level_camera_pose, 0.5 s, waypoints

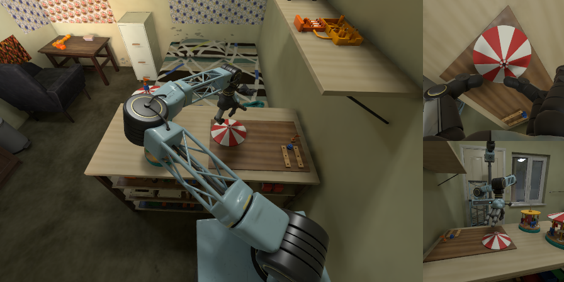R 85 739 730, 1 100 1, 72 -1 70, 39, tips 0 -32 158, 30 125 157, 0 30 160, -30 125 157. Camera 897, 0 79 61, 100 0 0
R521685432501600501572499570039t500500500i500500500m500500500r500500500

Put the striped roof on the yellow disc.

R528699439501600502572498570039i500500499
